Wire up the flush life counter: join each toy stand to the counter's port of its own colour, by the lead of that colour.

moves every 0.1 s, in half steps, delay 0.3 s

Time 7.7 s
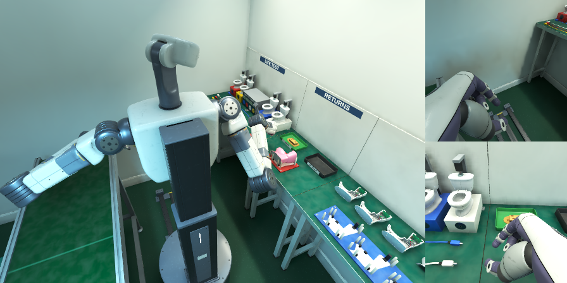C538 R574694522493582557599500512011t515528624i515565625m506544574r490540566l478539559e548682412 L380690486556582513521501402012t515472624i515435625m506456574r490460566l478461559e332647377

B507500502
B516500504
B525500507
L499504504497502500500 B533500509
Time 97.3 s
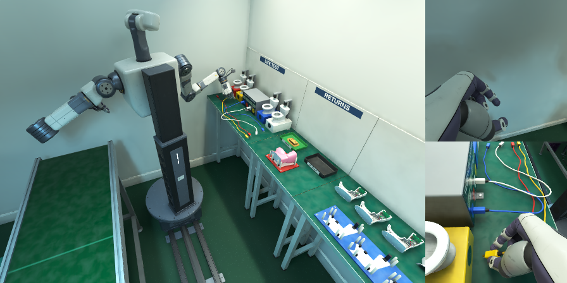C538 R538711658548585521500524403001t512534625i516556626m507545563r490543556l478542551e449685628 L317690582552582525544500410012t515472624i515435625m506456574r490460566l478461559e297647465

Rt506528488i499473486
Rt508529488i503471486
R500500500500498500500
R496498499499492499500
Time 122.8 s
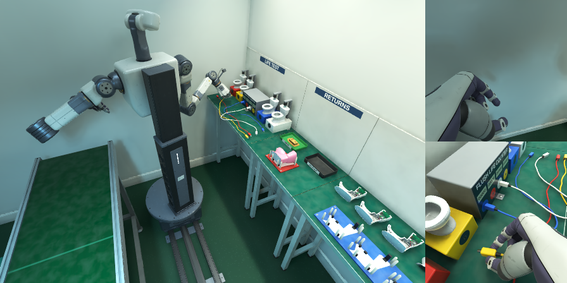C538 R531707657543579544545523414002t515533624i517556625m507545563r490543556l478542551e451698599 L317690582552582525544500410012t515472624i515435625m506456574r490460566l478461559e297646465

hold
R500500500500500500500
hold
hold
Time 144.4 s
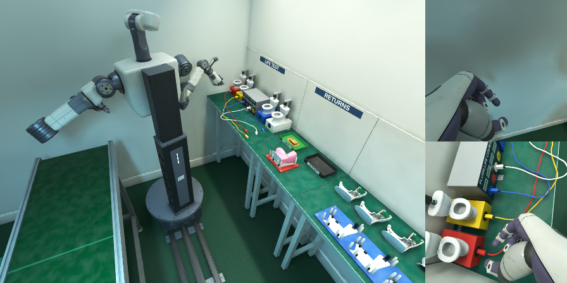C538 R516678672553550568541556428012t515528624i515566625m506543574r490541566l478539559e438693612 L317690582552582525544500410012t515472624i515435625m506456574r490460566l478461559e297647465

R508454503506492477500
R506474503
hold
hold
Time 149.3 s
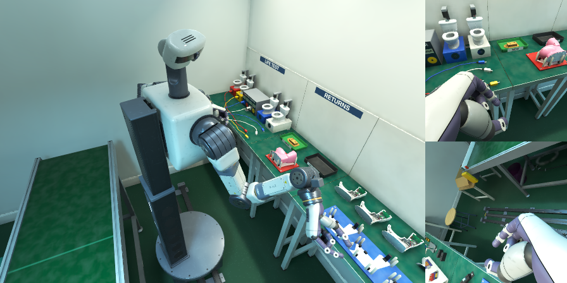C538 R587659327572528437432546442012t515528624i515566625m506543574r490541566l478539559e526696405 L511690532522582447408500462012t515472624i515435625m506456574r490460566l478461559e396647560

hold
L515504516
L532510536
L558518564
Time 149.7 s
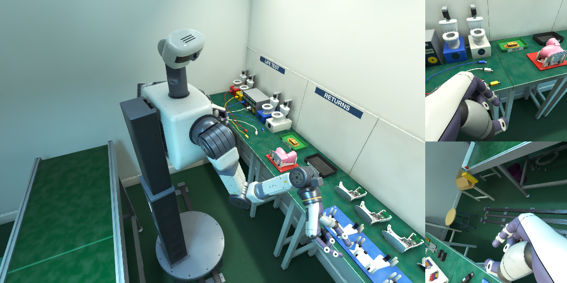C538 R587658328572528437432545442012t515528624i515566625m506543574r490541566l478539559e526696406 L511690533522582447408500462012t515472624i515435625m506456574r490460566l478461559e396647560

L574524584
L587528594
L588530595
L590538591501502499500
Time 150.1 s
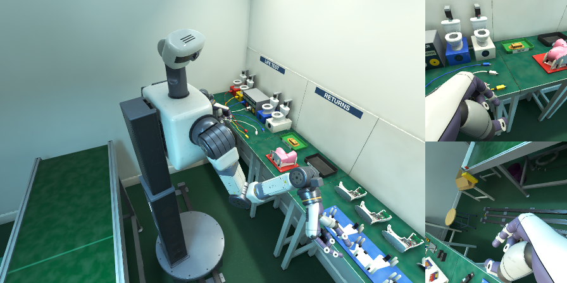C538 R587658328572528437432545442012t515528624i515566625m506543574r490541566l478539559e526696406 L519692541522582447408500462012t515472624i515435625m506456574r490460566l478461559e401652560

L589544581
L576550557
L556548532
L532540510
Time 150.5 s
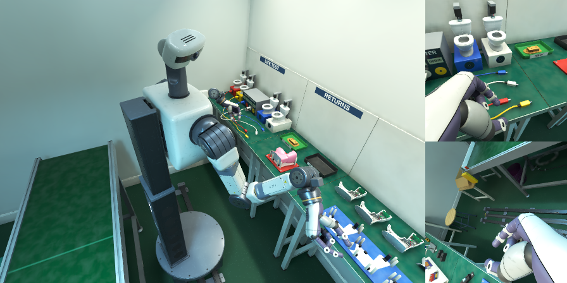C538 R587658328572528437432545442012t515528624i515566625m506543574r490541566l478539559e526696405 L536699559521582446407500463012t515472624i515435625m506456574r490460566l478461559e419663561

L517528497
L506516494
hold
hold
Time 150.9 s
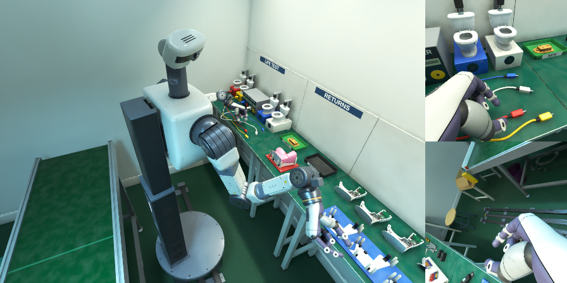C538 R587658328572528437432545442012t515528624i515566625m506543574r490541566l478539559e526696405 L546707565521582446407500463012t515472624i515435625m506456574r490460566l478461559e434669559

hold
L507502484500502500500
L516508470
L520522461501504501500
L519536468
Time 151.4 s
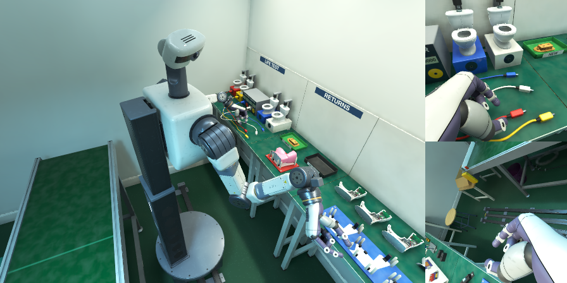C538 R587658328572528437432545442012t515528624i515566625m506543574r490541566l478539559e526696405 L546708564522582447407500463012t515472624i515435625m506456574r490460566l478461559e434670558

L511540480
L504536490
L499524499
L500514500
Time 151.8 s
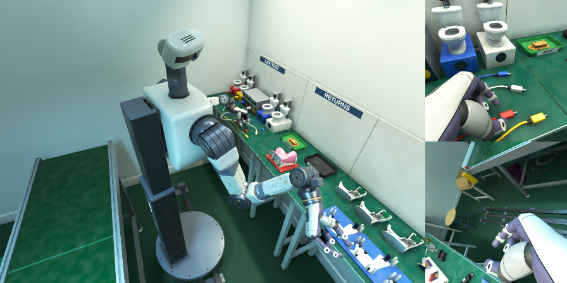C538 R587658328572528437432545442012t515528624i515566625m506543574r490541566l478539559e526696405 L549712558520582447407500464012t515472624i515435625m506456574r490460566l478461559e437672556

L500506500
hold
L500502500
hold
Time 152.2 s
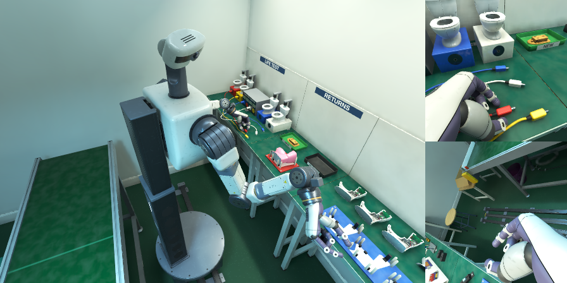C538 R587658328572528437432545442012t515528624i515566625m506543574r490541566l478539559e526696405 L550717557520582447407500464012t515472624i515435625m506456574r490460566l478461559e438674555

hold
Lt499495500i500505500
hold
Lt500494500i501505500
Lt500494500i501505500
Lt499495500i500505500
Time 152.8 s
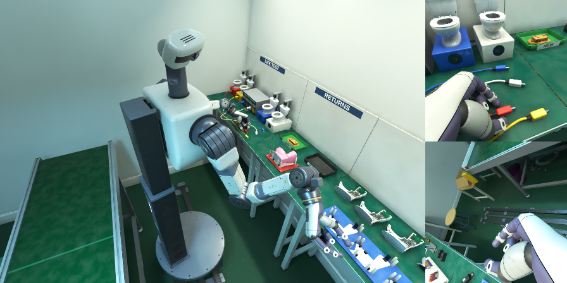C538 R587658328572528437432546442012t515528624i515566625m506543574r490541566l478539559e526696405 L550717557520582447407500464009t515471625i515437626m506456574r490460566l478461559e438674555

Lt499498500i500504500
Lt500489496i502510496m500500499r500500499
Lt501479492i503519492m500500497r500500497l501500497
Lt502476490i504522490
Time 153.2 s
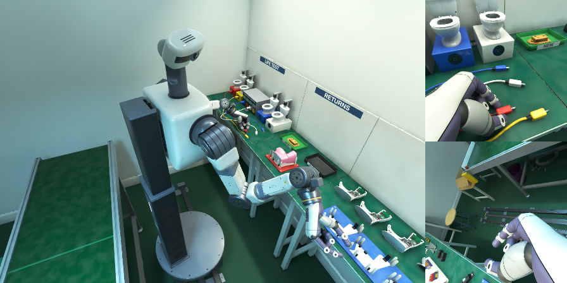C538 R587658328572528437432546442012t515528624i515566625m506543574r490541566l478539559e526696405 L550717557520582447407500464003t516467625i516441626m506456574r490460566l478461559e438674555

Lt502474489i505523489m500500497r500500497
Lt500482493i503517493m500500497r500500497l501499497
Lt500489496i502511496m500500497
L501492501m500500497r500500497l500500498
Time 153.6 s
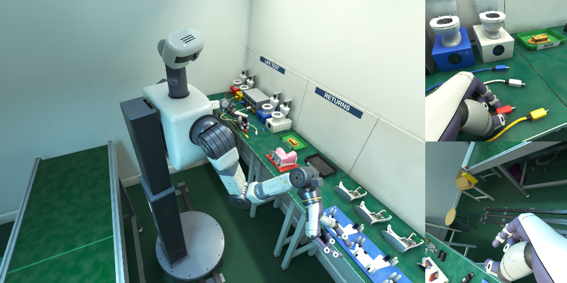C538 R587658328572528437432545442012t515528624i515566625m506543574r490541566l478539559e526696405 L550718557520582447407500464000t516465624i516443625m506456572r490460563l479461557e438674555

L500478506m500500497r500500497l500500498
L498466513497494500500t500488496m500500497l500500498
L494464520496480501500m500500497r499499498l500499498
L493468530494466503500
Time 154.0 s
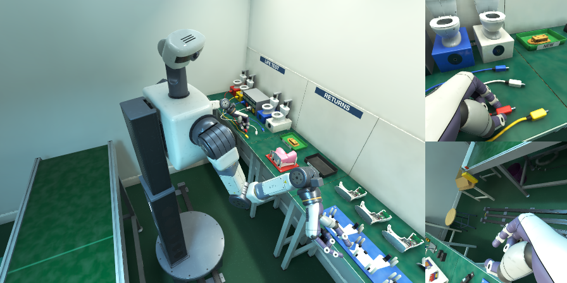C538 R587658328572528437432545442012t515528624i515566625m506543574r490541566l478539559e526696405 L550717557520582447407500464002t516465624i516443625m506456568r491460560l479460554e438674555

L488470542493452504500m500500497r500499498l500499499
L488472556490444504500
L487476566490442504500
L487480575490442504500m500499499r499498499l500499499
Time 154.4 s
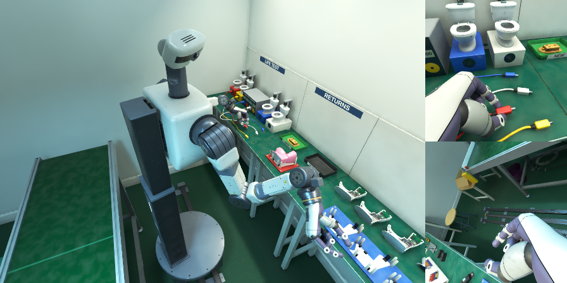C538 R587658328572528437432545442012t515528624i515566625m506543574r490541566l478539559e526696405 L549710562527581448413498451002t515465624i516443625m506456565r490459558l479459552e435673556

L485484585490442504500
L485486590490442504500
L485490596490442504500
L487494597490442504500t501485495i502514494
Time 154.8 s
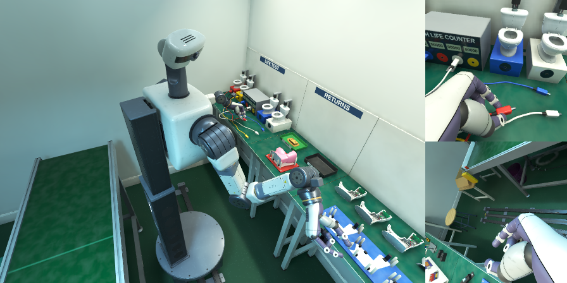C538 R587658328572528437432545442012t515528624i515566625m506543574r490541566l478539559e526696405 L547706575543579457438491422002t515465624i516443625m506455563r490458556l478458551e431672556

L489496600490442504500t501487496i502512495
L492500598490442504500t502485495i503514494
L495504595491442506500t502483494i503517493
L499510588491442506500t502480493i503519492
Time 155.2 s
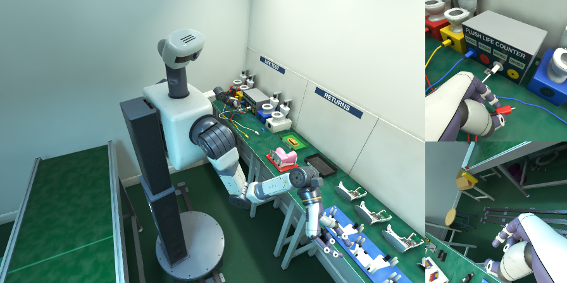C538 R587658328572528437432545442012t515528624i515566625m506543574r490541566l478539559e526696405 L545704595556578471473484405002t515465624i516443625m507455562r490457556l478458551e433674555

L504516581491442506500t502477491i503521491
L508520568491448506500t502475490i504523490
L512522552493458504500t503474489i504525488
L515524535496472501500
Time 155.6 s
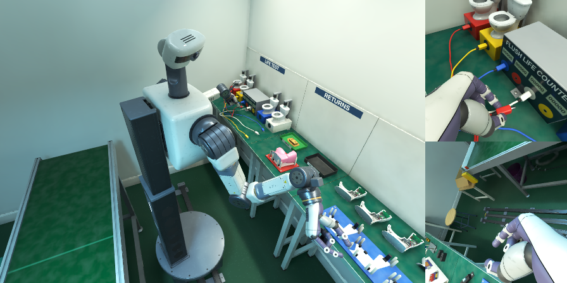C538 R587658328572528437432545442012t515528624i515566625m506543574r490541566l478539559e526696405 L544705613561578488511477403002t516465624i516443625m507455562r490457556l478458551e443674554

L517526523
L514520511t505478491i504522490
L508510506t504486495i503514495
Lt503489496i502511496
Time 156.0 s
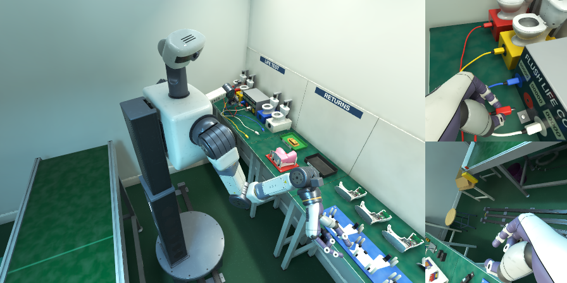C538 R587658328572528437432545442012t515528624i515566625m506543574r490541566l478539559e526696405 L546709623561579500535473410001t515464624i516443625m507455562r490457556l478458551e456673554

hold
hold
hold
hold
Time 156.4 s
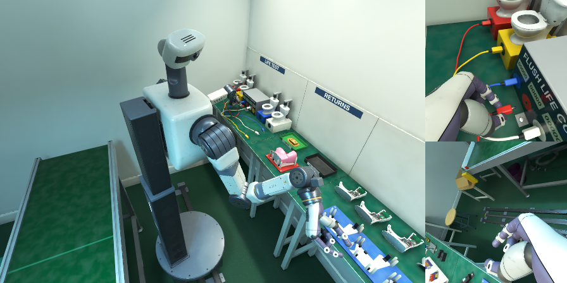C538 R587658328572528437432545442012t515528624i515566625m506543574r490541566l478539559e526696405 L548711625561579501535473410002t517465624i517442625m507455562r490457556l478458551e459672553

hold
hold
L506500506501500501500
L511500509500502503500
L518500510
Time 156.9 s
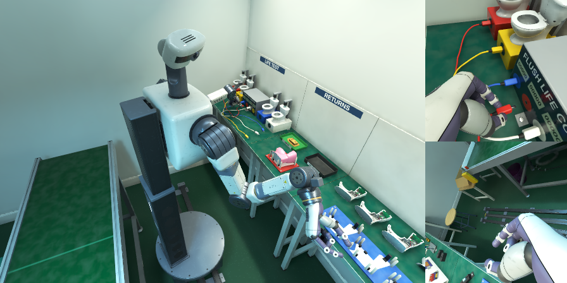C538 R587658328572528437432545442012t515528624i515566625m506543574r490541566l478539559e526696405 L548711624561579501535474410002t517465624i517442625m507455562r490457556l478458551e459672553

L518500510500504503500
L517500509
L513500507
L510500504t500488497
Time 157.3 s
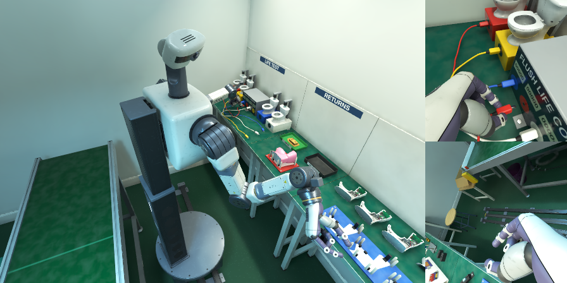C538 R587658328572528437432545442012t515528624i515566625m506543574r490541566l478539559e526696405 L550711626560580500535474410002t517465624i517442625m507455562r490457556l478458551e462671554

L508500503
L507500501
L507498501
L507498501500496500500
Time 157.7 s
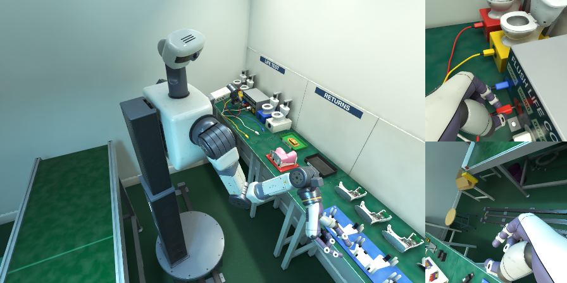C538 R587658328572528437432545442012t515528624i515566625m506543574r490541566l478539559e526696405 L553711627560580500534474409002t517465624i517442625m507455562r490457556l478458551e465669554

L508498500500494500500t501487495i502513495
L513500499500490503500t502484494i502516494
L513500499500488503500t503482493i503518492
L513500499t504479492i504521491
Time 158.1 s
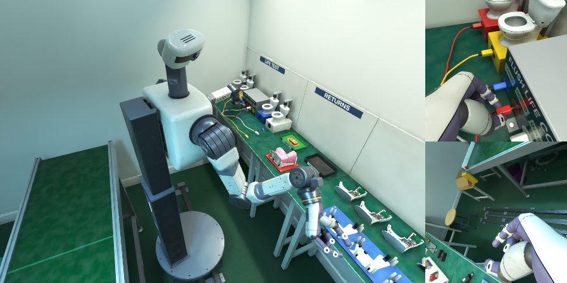C538 R587658328572528437432546442012t515528624i515566625m506543574r490541566l478539559e526696405 L553711628560580500535475410002t516465624i516442625m507455562r490457556l478458551e467668554

Lt505477491i504523490
Lt506475489i505525488
Lt506475490
hold
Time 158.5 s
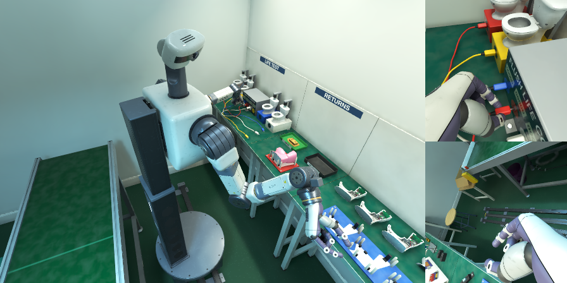C538 R587658328572528437432546442012t515528624i515566625m506543574r490541566l478539559e526696406 L554711628558581504541475412001t514465624i516443625m507455562r490457556l478458551e470667553

L510502499500498500500t507469485i507531483
L508500500499492501500t507467484i507533482
L511500497497488503500
L514502497497486503500t507467484
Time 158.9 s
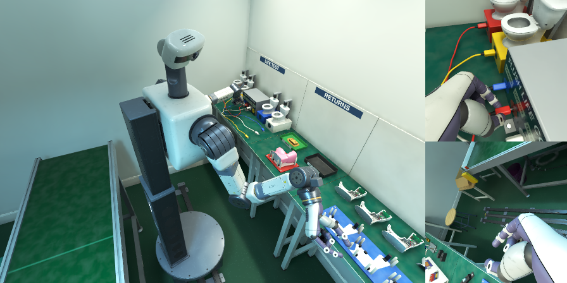C538 R587658328572528437432546442012t515528624i515566625m506543574r490541566l478539559e526696405 L555711628558581504541475412001t514464624i516443625m507455562r490457556l478458551e470667553

L518502496499486504500
L518502499500486503500
L521502499500486503500
L524502499499486501500t509467484i507534481
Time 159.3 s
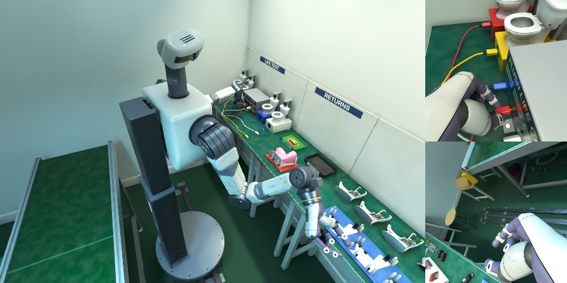C538 R587658328572528437432546442012t515528624i515566625m506543574r490541566l478539559e526696405 L555711627556582507547475416000t514464624i516443625m507455562r490457556l478458551e473666553

L527500499497486503500
L527502499497486503500
L525502497499488501500t511468484i507534481
L523504497500494500500t508468484
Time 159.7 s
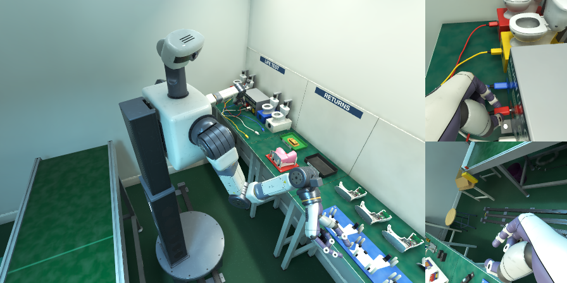C538 R586658328572528437432546442012t515528624i515566625m506543574r490541566l478539559e526696406 L556711627553584512556476421000t512463623i516442625m507455562r490457556l478458551e478663552

hold
L520506497
hold
L516506496500504497500
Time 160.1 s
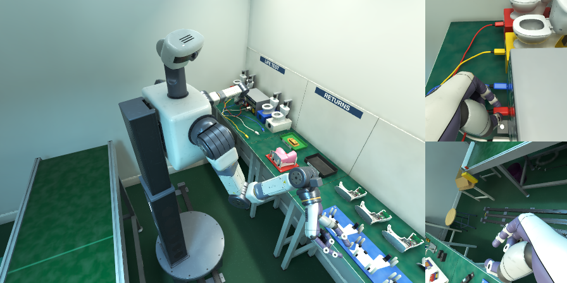C538 R586658328573528437432546442012t515528624i515566625m506543574r490541566l478539559e526696406 L557710628550585516563476426000t510461623i516441625m507455562r490457556l478458551e484659551

L506508500501514496500
L496508504501526493500e452528514
L490508504501530493500
L487508507501526493500
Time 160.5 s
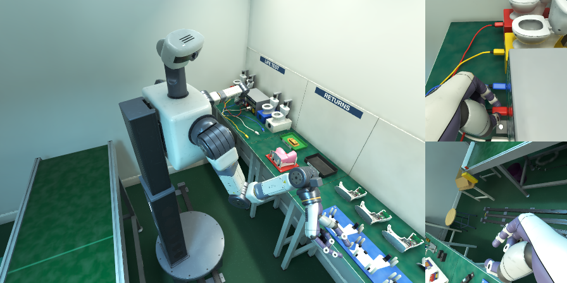C538 R586658328572528437432546442012t515528624i515566625m506543574r490541566l478539559e526696405 L558710628551585516563476426000t508460622i516440626m507455562r490457556l478458551e484659551

L490508504501516496500
L494506503501508499500
hold
hold
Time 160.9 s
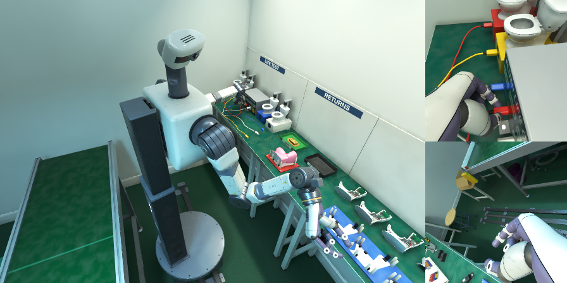C538 R587658328572528437432546442012t515528624i515566625m506543574r490541566l478539559e526696405 L557710628556582508549475417000t511462623i516441626m507455562r490457556l478458551e475664553

hold
Lt504483494i503518493
Lt500499500i500499500
Lt500502500i499498500
L496506501t500503500i499496500
Lt501507500i499493500m500500502r500501502l500501501
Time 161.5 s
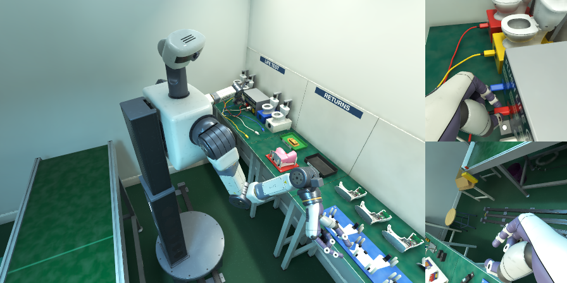C538 R587658328572528437432545442012t515528624i515566625m506543574r490541566l478539559e526696405 L556710628557582507546475415000t512463623i517442625m507455562r490457556l478458551e473665553

Lt502507500i499494500m500503504r501503503l501502505
Lt503506500i499497500m500501505r500502506l500501504
Lt502502500m500501507r500501504l501502504
Lt501499500m500500506l501501504
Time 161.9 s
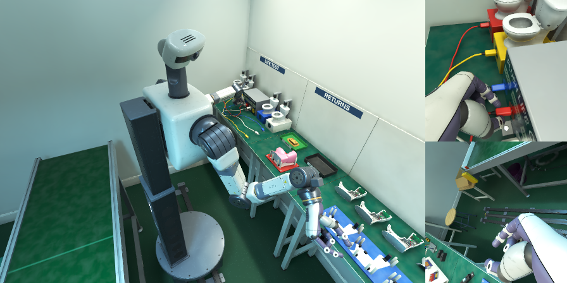C538 R587658328572528437432545442012t515528624i515566625m506543574r490541566l478539559e526696405 L555711629557582507546475415008t512468624i516437626m507455563r490457556l478458551e473665553

L500500500m500499504r500500502l501501504
L492492494m500500502r500500502
L477476483m500500502r500500502
L465464464501516499500r500500502l500500501
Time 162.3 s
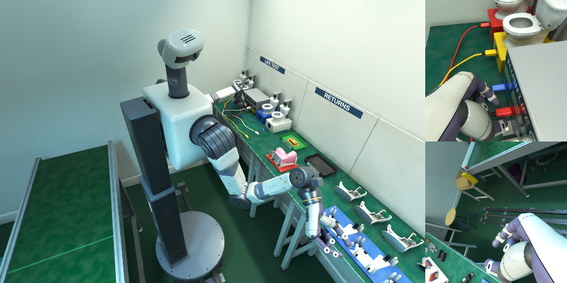C538 R587658328572528437432545442012t515528624i515566625m506543574r490541566l478539559e526696405 L555711629557582507546475415013t514473624i515434626m507457571r490460562l479461556e473665553

L461458440504542496500m499500502r500500502
L462462413509566494500r500500502e371536509
L467468392510576493500m500500501
L475476378511578492500
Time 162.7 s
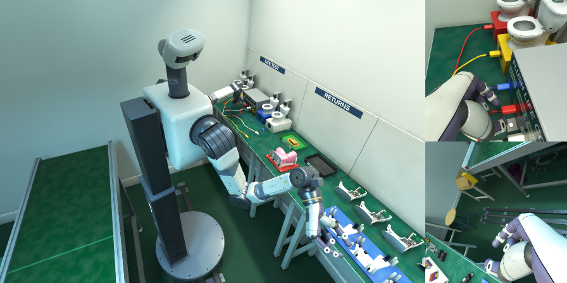C538 R587658328572528437432545442012t515528624i515566625m506543574r490541566l478539559e526696405 L552707625557582506544475414012t515472624i515434626m507457573r490460564l479461559e467669554

L483482366511578492500
L490490359510578493500
L495498356510578493500
L500506360509578492500e446484508
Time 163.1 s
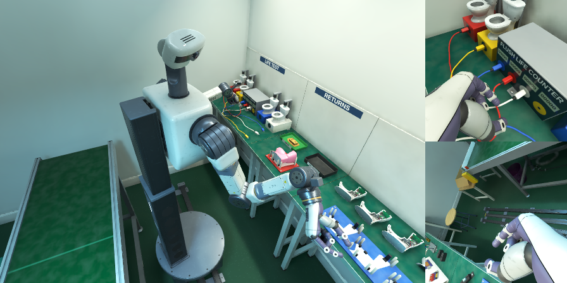C538 R587658328572528437432545442012t515528624i515566625m506543574r490541566l478539559e526696405 L546701606558580484500481402012t515472624i515434626m506457574r490460566l479461560e443674555

L502512366509578492500
L507518378510578493500
L511526391510576493500
L513528411509570492500
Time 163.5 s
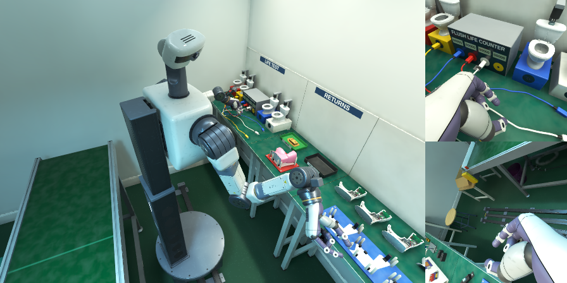C538 R587658328572528437432545442012t515528624i515566625m506543574r490541566l478539559e526696405 L544700577548580463451489413012t515472624i515434626m507457574r490460566l479461560e429674554

L512526438507558493500
L510522462506540494500
L509520475503522497500
L506516483
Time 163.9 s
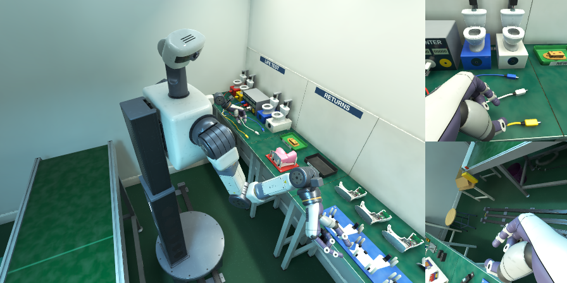C538 R587658328572528437432545442012t515528624i515566625m506543574r490541566l478539559e526696405 L545705555529581449415496447012t515472624i515434626m507457574r490460566l479461560e428671556

hold
hold
hold
L510502485
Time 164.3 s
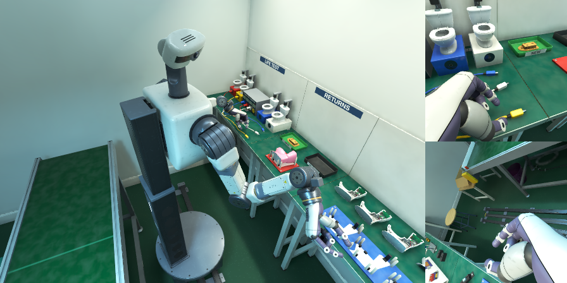C538 R587658328572528437432545442012t515528624i515566625m506543574r490541566l478539559e526696406 L546708549521582446407500464012t515472624i515434626m507457574r490460566l479461560e431672556

L517506469
L519522462
L516536470
L509540483
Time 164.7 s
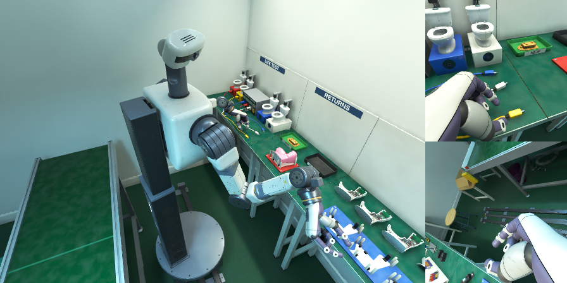C538 R587658328572528437432545442012t515528624i515566625m506543574r490541566l478539559e526696406 L547709547521582446407500463012t515472624i515434626m507457574r490460566l479461560e431673556

L504534493
L500522500
L500514500
hold
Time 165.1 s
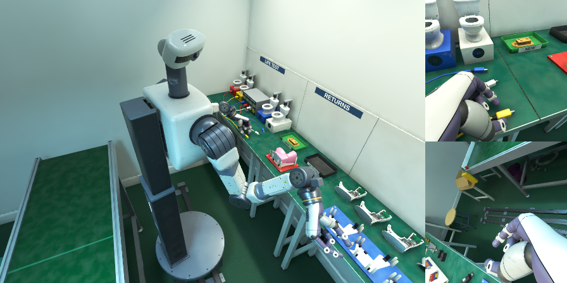C538 R587658328572528437432545442012t515528624i515566625m506543574r490541566l478539559e526696405 L550715542521582446407500463012t515472624i515434626m507457574r490460566l479461560e434676553

L500502500
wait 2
Lt500496501i500506500
hold
Lt500495500i501506500
Lt500493500i501506500
